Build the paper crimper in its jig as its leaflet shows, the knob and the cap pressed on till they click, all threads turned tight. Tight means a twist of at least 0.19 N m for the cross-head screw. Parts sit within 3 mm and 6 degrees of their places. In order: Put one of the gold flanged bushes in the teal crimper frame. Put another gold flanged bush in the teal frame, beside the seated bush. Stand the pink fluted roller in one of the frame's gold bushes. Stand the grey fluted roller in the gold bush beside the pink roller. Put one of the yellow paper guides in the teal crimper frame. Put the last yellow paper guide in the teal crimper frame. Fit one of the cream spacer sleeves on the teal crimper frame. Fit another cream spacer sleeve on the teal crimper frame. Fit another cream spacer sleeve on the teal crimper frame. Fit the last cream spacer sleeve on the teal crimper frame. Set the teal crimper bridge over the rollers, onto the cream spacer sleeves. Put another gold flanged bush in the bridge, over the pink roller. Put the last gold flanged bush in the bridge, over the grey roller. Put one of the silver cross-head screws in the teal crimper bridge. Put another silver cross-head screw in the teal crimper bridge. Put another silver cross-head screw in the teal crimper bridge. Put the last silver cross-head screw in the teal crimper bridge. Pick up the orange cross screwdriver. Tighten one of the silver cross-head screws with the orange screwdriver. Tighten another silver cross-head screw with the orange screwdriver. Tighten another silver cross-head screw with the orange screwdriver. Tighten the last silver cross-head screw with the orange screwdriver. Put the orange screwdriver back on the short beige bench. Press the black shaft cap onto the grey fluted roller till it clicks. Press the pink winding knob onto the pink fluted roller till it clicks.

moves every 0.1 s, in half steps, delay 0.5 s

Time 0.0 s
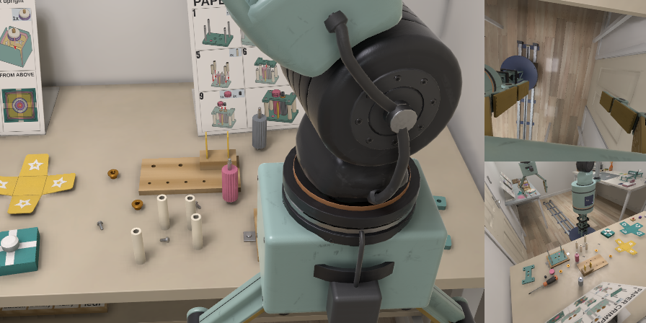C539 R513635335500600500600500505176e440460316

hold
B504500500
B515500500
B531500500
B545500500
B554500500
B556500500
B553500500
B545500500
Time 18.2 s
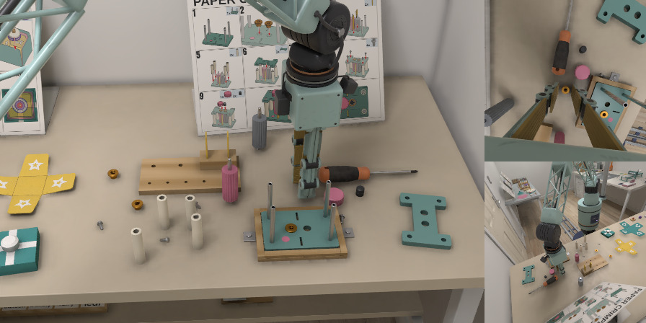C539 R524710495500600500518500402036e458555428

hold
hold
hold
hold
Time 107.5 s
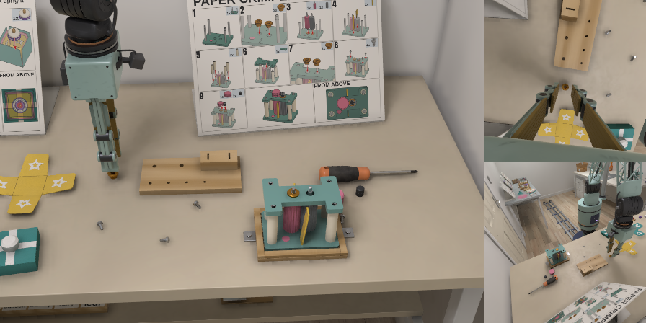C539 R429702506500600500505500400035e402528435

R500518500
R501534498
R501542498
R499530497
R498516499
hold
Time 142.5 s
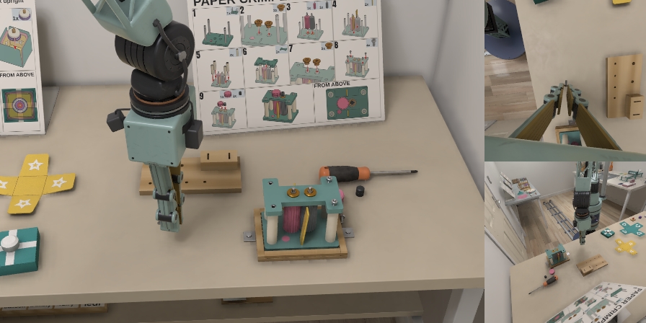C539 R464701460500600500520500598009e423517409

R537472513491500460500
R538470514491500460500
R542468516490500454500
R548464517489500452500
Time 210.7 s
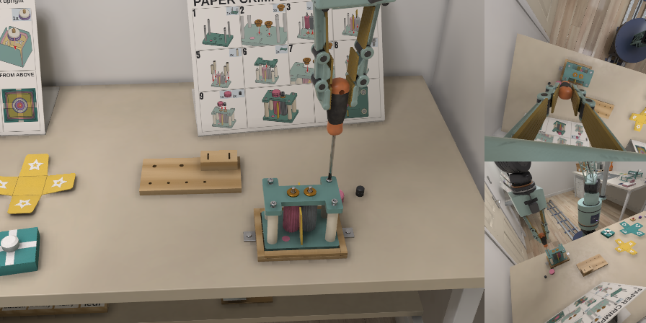C539 R533644474500600500406500465031e446526402

R498500499500414500500
R498500499500414500500
R498500499500414500500
R501500498500414500500
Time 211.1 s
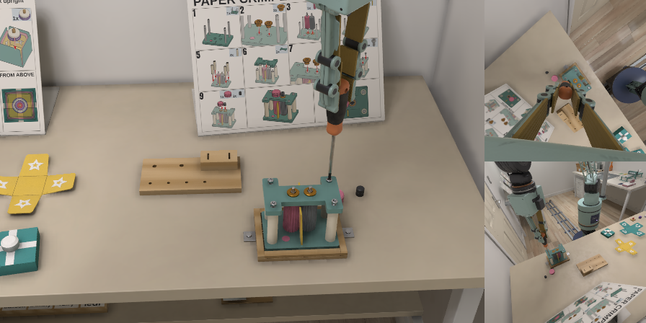C539 R533644474500600500445500417031e446526402

R501500498500414500500
R501500498500414500500
R500500500500414500500
R500504500500428500500
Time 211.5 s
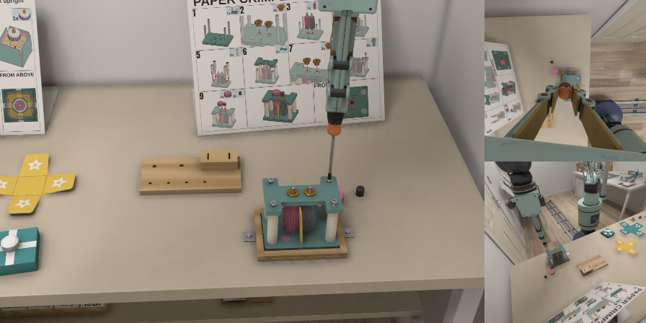C539 R533644474500600500504500400031e445525401

R500510500500448500500
R500512500
R500510500500502500500
R500510500500516500500
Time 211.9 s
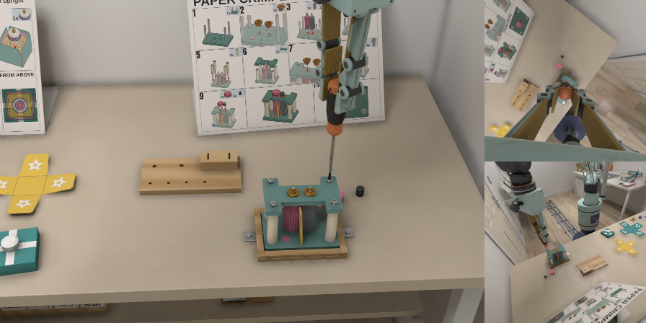C539 R533644473500600500561500421031e446525401

R500510500502518501500
R500510500502518501500
R500510500500520500500
R501510503500520500500
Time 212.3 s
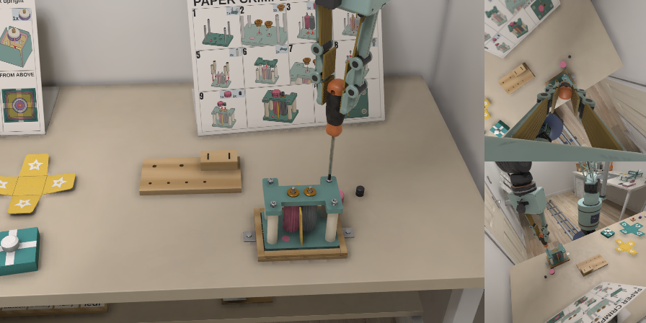C539 R533645473501600499577499436031e446525402

R500510500500520500500
R500510500502520501500
R500510500502520501500
R500510500500520500500
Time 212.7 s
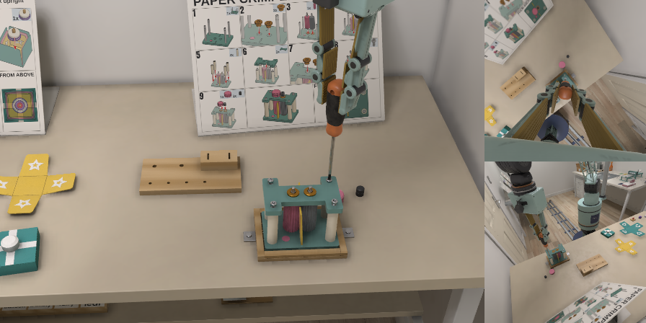C539 R533645473500600500569499428031e446525401

R502510501500518500500
R500512500500518500500
R500512500502518501500
R500512500502518501500
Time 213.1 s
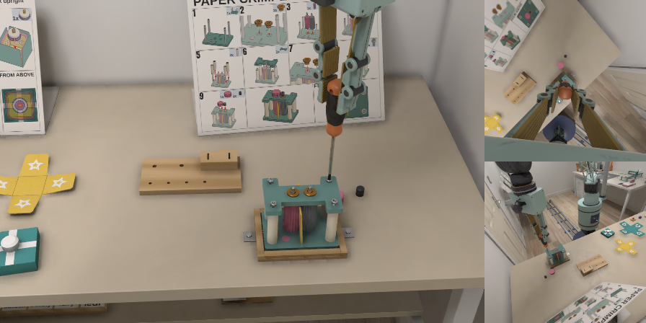C539 R533645473500600500560500420031e446525401

R500512500500518500500
R499512502499518502500
R499510502499518502500
R500510500500518500500
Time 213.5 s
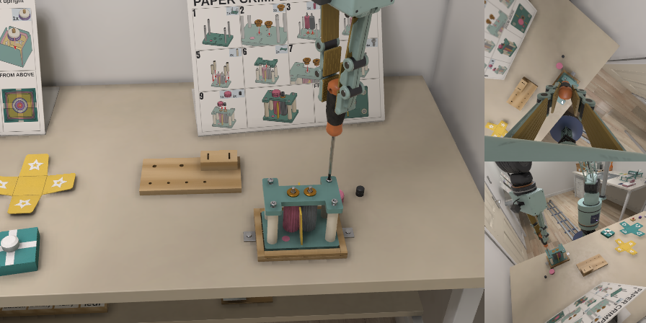C539 R533645473500600500550500413031e446525401

R500510500502518501500
R500510500502518501500
R500510500502518501500
R499510502500518500500
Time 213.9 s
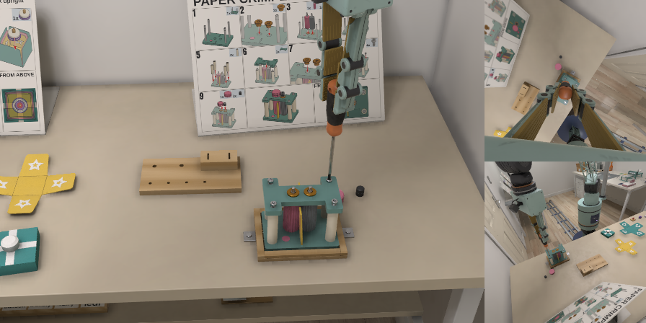C539 R533645474500600499539499408031e446526402

R499510502500518500500
R502510501499518502500
R500510500502518501500
R500510500502518501500
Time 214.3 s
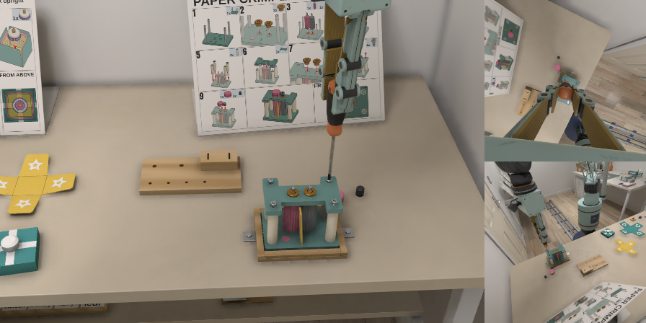C539 R533645473500600500528500404031e446525402

R498510499502518501500
R500510500500518500500
R500510500502518501500
R499510502500518500500
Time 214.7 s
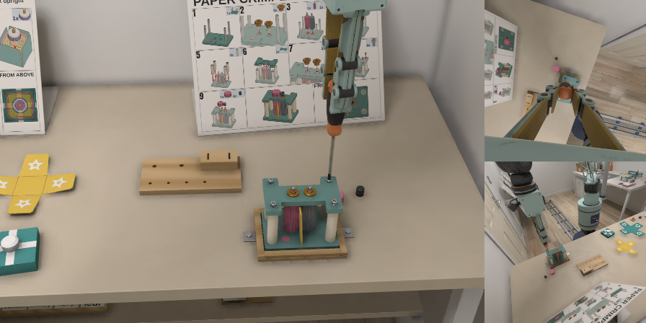C539 R533645474500600499517499401031e446526402

R502510501502518501500
hold
R500510500502506501500
hold
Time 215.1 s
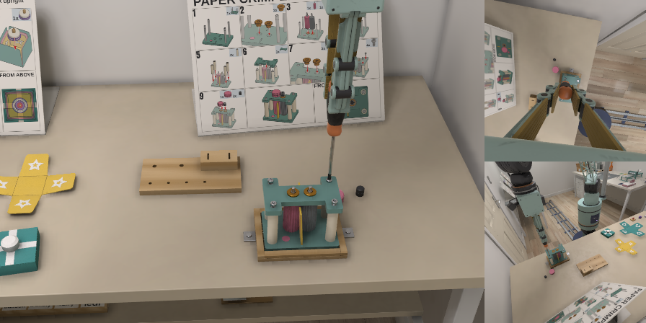C539 R532645473501600500505500400031e445525402

hold
R500510500500508500500
R503508499502514501500
R503508499502518501500
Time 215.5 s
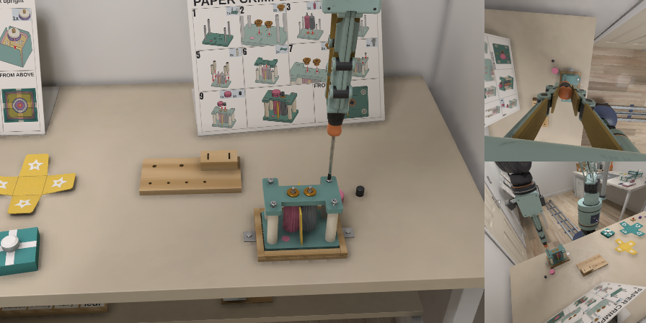C539 R533645473500600500497500400031e446526402

R500508500502518501500
R499508502500518500500
R499508502500518500500
R500508500500518500500
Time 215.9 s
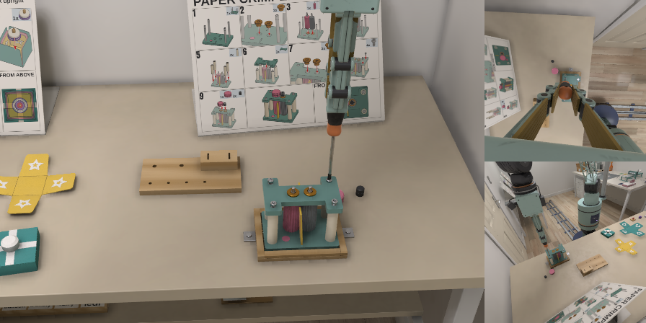C539 R533645474501600500493500400031e446525402

R500508500502518501500
R500508500500518500500
R502508501500518500500
R500508500500518500500
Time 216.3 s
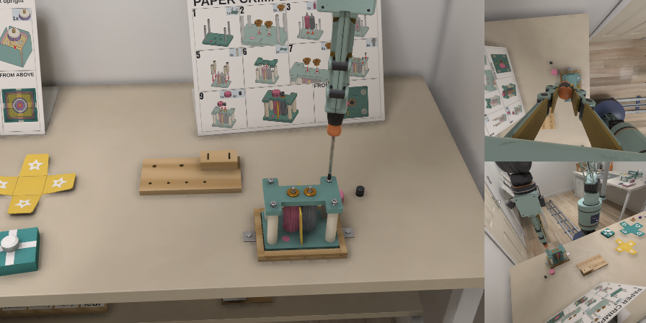C539 R533645474500600499481499402031e446526402

R500508500500518500500
R500508500500518500500
R500508500500518500500
R500508500502518501500
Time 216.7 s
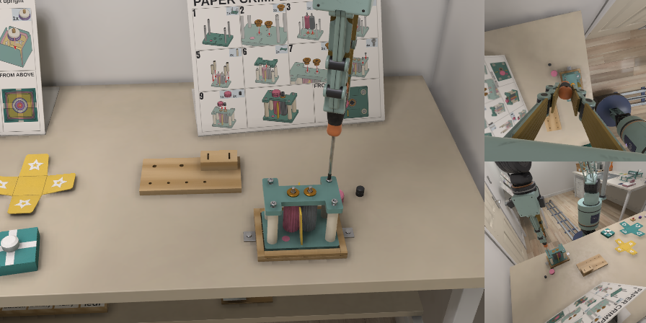C539 R533645474500600499469499405031e446526402

R500508500502516501500
hold
R500508500500506500500
hold
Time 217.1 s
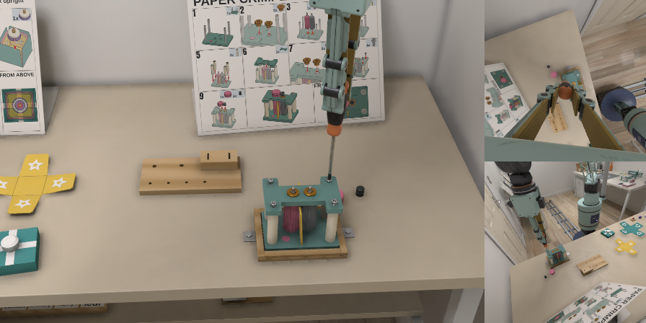C539 R533645474500600499458500409031e446526402

hold
R500508500500506500500
R500508500500514500500
R500508500500518500500
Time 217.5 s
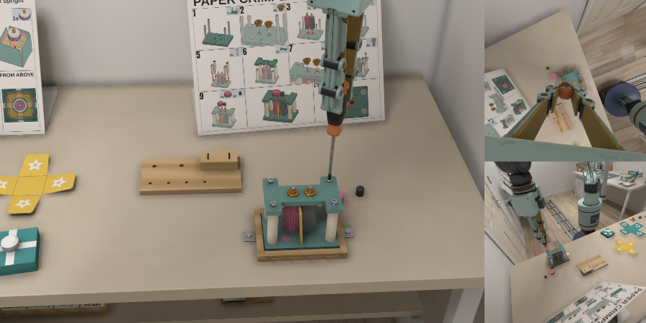C539 R533645474500600500452500412031e446526402

R500508500500518500500
R500508500500518500500
R500508500500518500500
R500506500500518500500
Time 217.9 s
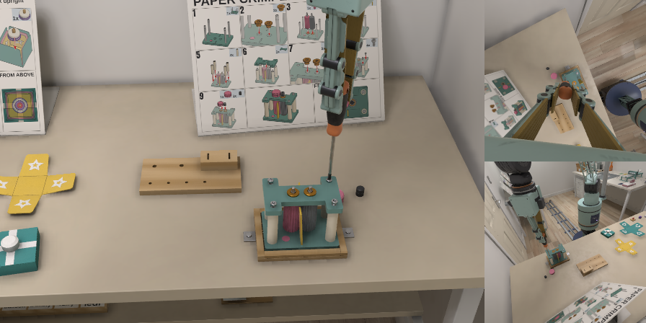C539 R533645474500600499448500415031e446526402

R500506500500518500500
R500506500500518500500
R500506500500518500500
R500506500500518500500
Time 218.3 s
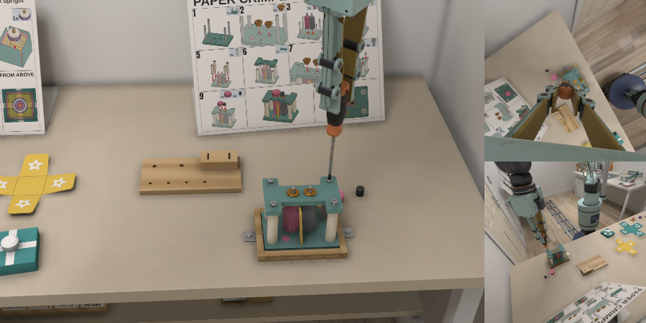C539 R533645474500600499438500421031e446526402

R500506500500518500500
R500506500500518500500
R500506500500518500500
R500506500500520500500
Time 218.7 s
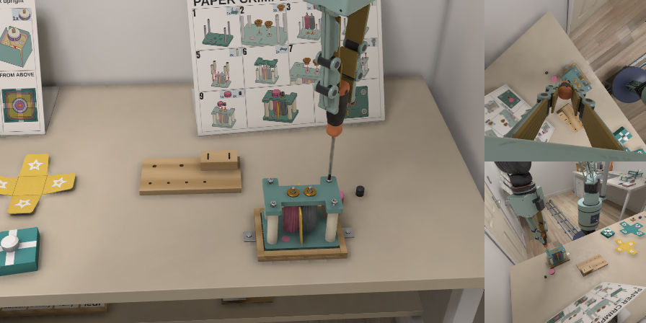C539 R533645474500600499429500429031e446526402

R500506500500520500500
hold
hold
hold
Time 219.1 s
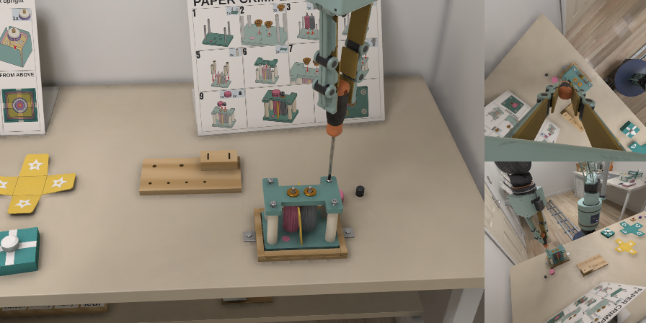C539 R533645474500600499422500437031e446526402

R500508500502512501500
R500508500502518501500
R500508500500522500500
R500508500500522500500
